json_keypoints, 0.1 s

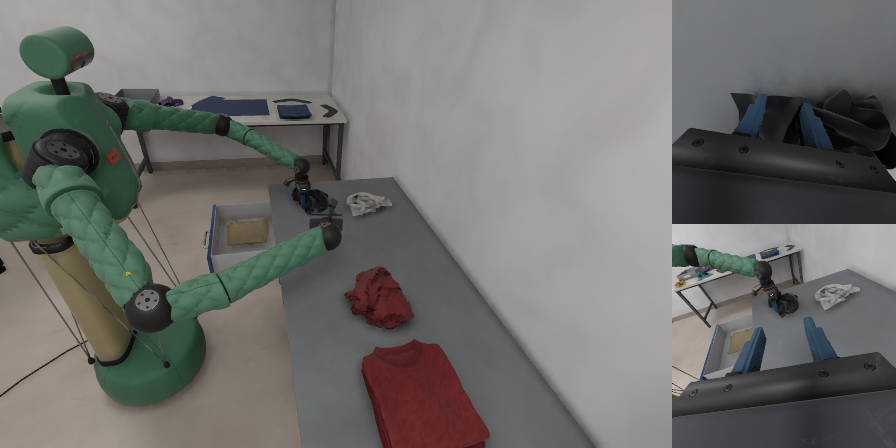R 874 -285 1126, 15 96 -24, 99 -15 0, 50. L 865 255 839, 0 0 -100, -10 100 0, 44. Base. Camera 655 -1284 1814, 21 78 -58, 97 -22 5
{"right": {"points": [856.3, -399.9, 1154.3, 839.1, -279.4, 1125.7, 908.7, -290.1, 1125.5]}, "left": {"points": [864.5, 255.0, 959.0, 861.6, 286.7, 839.0, 867.8, 223.2, 839.1]}, "base": [0.0, 0.0, 0.000]}

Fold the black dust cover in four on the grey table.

{"right": {"points": [856.2, -399.8, 1154.5, 839.0, -279.3, 1125.9, 908.6, -290.0, 1125.7]}, "left": {"points": [864.0, 254.6, 941.5, 861.3, 286.4, 821.5, 867.6, 222.8, 821.5]}}
